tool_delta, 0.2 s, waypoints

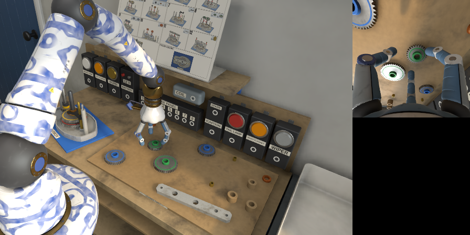R -50 626 811, 0 100 0, 77 0 64, 70, tips 0 -43 147, 37 21 147, -38 22 147. Base. Camera 685, 4 55 84, 100 -7 0

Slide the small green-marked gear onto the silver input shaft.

R499503505500500500499t500501500i499500500m500500500 B500500500
